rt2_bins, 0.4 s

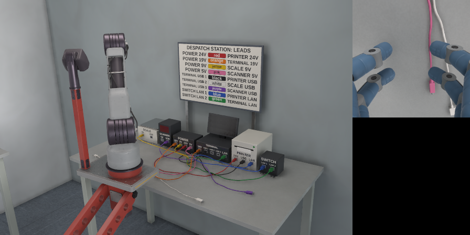R 537 229 879, 1 -1 -100, -94 35 -1, 43, tips 19 -30 146, 18 30 147, -18 30 147, -18 -30 146. Base. Camera -838 -1025 1661, 80 52 -31, 54 -84 -4

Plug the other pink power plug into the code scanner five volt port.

0 109 142 119 128 129 143 167 128 128 128 128 128 128 128 128 128 128 128 128 128 128 128
